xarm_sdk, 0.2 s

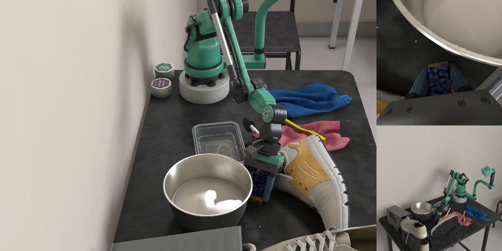R 431 140 767, 42 -20 -89, -42 -91 0, 37. Camera 1234 98 1572, -79 -10 -61, -8 100 -5
arm.set_servo_cartesian([430.9, 140.3, 767.4, 180.0, -27.5, -25.0])
arm.set_gripper_position(412)

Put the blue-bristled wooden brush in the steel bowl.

arm.set_servo_cartesian([430.1, 139.8, 768.4, 179.9, -27.5, -25.0])
arm.set_gripper_position(302)
